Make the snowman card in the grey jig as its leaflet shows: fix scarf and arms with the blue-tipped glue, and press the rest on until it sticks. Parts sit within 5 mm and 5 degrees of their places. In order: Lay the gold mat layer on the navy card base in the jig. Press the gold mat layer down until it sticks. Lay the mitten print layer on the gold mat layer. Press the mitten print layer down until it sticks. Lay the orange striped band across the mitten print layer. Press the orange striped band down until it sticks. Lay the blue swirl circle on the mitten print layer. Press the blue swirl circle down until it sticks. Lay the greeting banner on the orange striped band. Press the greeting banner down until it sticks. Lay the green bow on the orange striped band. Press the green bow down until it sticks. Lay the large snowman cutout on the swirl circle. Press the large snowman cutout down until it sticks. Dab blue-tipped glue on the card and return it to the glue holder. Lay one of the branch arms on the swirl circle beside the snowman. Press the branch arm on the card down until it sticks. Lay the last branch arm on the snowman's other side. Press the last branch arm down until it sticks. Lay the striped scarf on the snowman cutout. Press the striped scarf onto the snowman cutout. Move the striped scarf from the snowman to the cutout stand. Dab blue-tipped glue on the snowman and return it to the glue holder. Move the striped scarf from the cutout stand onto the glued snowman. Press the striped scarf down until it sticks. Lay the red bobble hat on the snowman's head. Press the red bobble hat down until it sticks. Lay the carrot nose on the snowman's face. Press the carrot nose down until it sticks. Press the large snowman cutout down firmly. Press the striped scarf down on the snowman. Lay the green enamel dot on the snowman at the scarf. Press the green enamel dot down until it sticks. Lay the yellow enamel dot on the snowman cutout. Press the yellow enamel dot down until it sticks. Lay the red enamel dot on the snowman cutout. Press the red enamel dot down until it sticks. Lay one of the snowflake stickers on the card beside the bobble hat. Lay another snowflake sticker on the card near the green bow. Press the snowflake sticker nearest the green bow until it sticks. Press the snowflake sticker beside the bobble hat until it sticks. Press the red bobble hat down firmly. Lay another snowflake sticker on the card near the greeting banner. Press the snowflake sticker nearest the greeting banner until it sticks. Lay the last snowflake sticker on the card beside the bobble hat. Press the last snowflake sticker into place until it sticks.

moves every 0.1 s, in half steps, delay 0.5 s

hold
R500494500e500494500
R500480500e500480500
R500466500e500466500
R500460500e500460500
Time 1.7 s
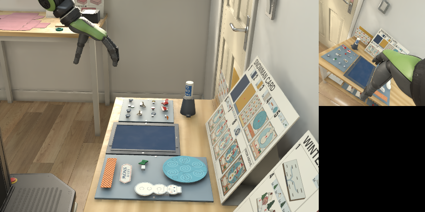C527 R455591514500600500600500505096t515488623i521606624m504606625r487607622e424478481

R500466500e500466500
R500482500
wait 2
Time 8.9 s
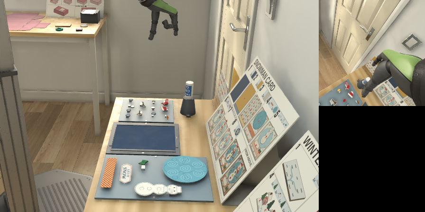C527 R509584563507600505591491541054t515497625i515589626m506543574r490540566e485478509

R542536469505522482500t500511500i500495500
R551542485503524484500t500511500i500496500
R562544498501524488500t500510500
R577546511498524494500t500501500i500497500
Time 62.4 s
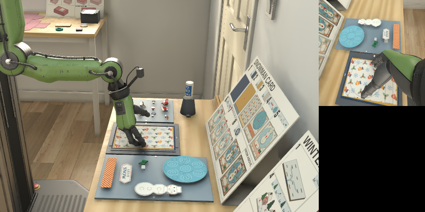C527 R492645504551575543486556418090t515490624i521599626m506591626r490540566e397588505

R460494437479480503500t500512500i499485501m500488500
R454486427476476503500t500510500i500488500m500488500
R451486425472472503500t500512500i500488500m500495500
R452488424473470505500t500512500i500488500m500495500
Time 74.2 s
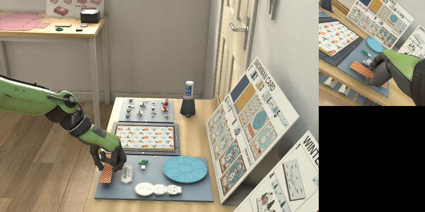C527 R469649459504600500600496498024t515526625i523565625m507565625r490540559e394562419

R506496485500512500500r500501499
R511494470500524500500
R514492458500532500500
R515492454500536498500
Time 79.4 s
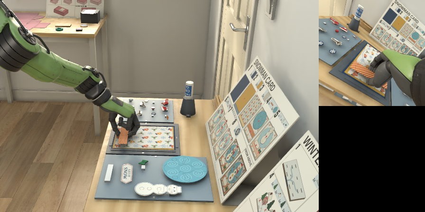C527 R476652510504600500600496500023t515527624i523565626m506565625r490543555e417564456

Rt501508498
Rt501503499i500498499m500498499
Rt500499500i500501500m500501500
Rt500498500i500502500m500502500
Rt500496500i500503500m500503500
hold
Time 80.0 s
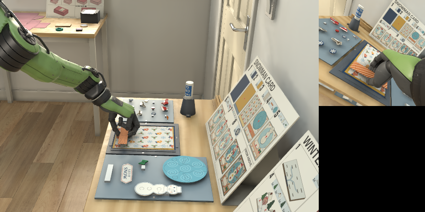C527 R476652510504600500600496500023t515527624i523565626m506565625r490543555e417564456

Rt500496501
Rt500495501
R500498500
R497494500t500494501
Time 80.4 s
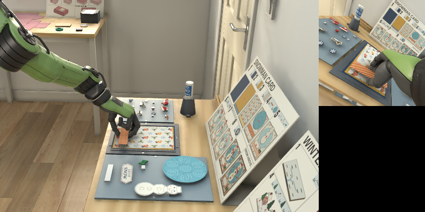C527 R476652510504600500600496500026t515526623i523568626m506568625r490543555e417564456

R490488499503500500500t500494501
R477486499504498501500t500498501i500503500m500501500r500499502
R463488497503496503500t500502500i500502500m500502500r500499505
R467494498503496503500r500499505
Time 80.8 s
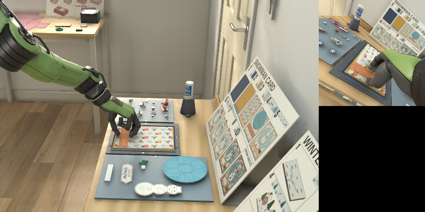C527 R476652510504600500600496500028t515526623i524569626m506569625r490543555e417564456

Rt500502500r500499505
Rr500499505
Rr500499505
hold
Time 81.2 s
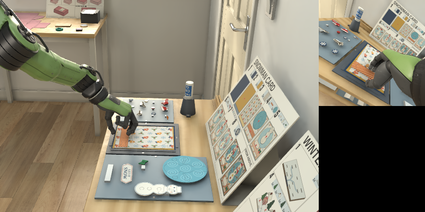C527 R473650510504600502600496501035t515520624i524571626m506570625r490542556e418562454

hold
R501510501499502501500
R503520503496504502500
R502520504496504502500
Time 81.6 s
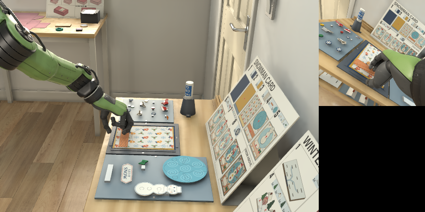C527 R470649509503600503600497502034t515522624i524571626m506571625r490541563e417561451

R500512503
R497512500
Ri501501500
Rm500501501
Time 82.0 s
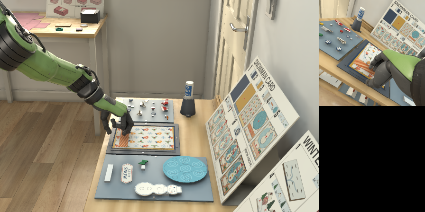C527 R470651510502600502600498501034t515522624i524571626m506571625r490540566e417561452

Ri501502501
hold
hold
R497512500500500503500i501503501
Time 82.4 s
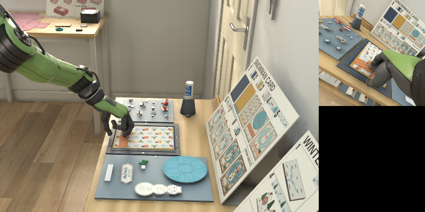C527 R470652510502600501600498500033t515522624i523570625m506571625r490540566e416564454

Rm500502501
hold
hold
R497498500500500500500
R497486500503500500500i502504500
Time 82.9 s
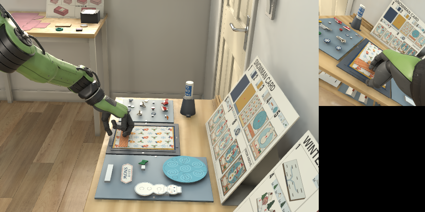C527 R470652510502600501600498499033t515522624i523570625m506571625r490540566e416564454

R499474499504498498500i501501500
R496470499503498497500i500499500m500499500
R496480499501498499500i499498500
hold
R500500500
R501500501500500500500
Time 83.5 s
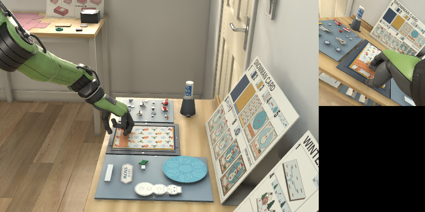C527 R471650510503600502600497499035t515522624i525573626m506572626r490540566e417562453

hold
Rt500493501i500509500m500504500r500500501
Rt498474500i499525498m500519499r499500513
Rt499459494i498542491m499539494r497525542
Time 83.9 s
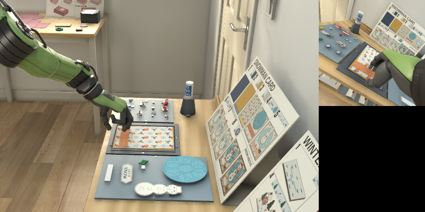C527 R470646510504600503600496500034t515522624i524572626m506572626r490540566e419559450

Rt500455486i497545484m498545488r496562547
Rt500466483m498536485r498588521
Ri499517489
Rt501492493m499511493
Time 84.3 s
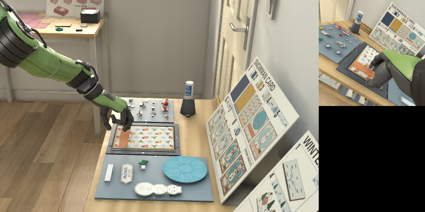C527 R470646510504600503600496500042t515519625i524577626m506574626r490540567e419559450

Rt501497496r501509494
R502500504t501503502i500495504m500496503r500496504
R512498519499504499500t500505504m500495504r500496504
R525498538497508497500t500504504i500495504m500495504r500495504
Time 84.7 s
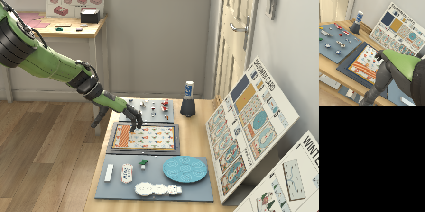C527 R470646510504600503600496500096t514468611i521625611m505623613r486613614e419559450

R536502559493510499500t500503503i500497502m500498502r500498502
R542506570492510501500t500503502
R541508563493510502500t500499500
R533508548495506503500t500502501i500498501m500498501
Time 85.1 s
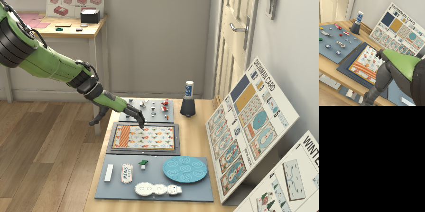C527 R471646510504600503600496500096t515466608i521627610m504627611r487627607e419559451

R518506524497504503500t500510506i500494504m500495502
Rt500501500i500501499m500499500
Rt500505503i500498501m500499501
Rt500495497i500504498m500503499
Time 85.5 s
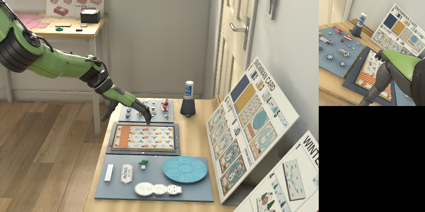C527 R478647522505600498600495494096t515470612i521623613m504624614r487624610e418567463

R500498500
Ri500502499
B502500496
B507500485
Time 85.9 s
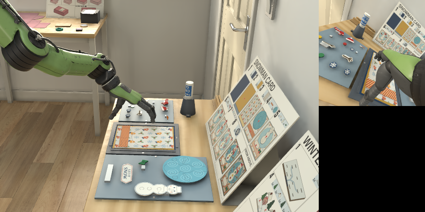C527 R481649527503600496600497491096t515474615i521620614m504621615r487624611e418570474

B515500469
B522499452
R502502501 B529498438
R501502498 B533498428
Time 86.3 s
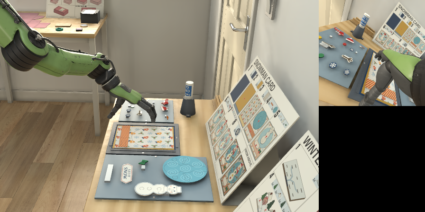C527 R481649527503600497600497491096t515471613i521623613m504623614r487624611e418570474

B535497425
B535497424
R499500497 B534497429
B529498439
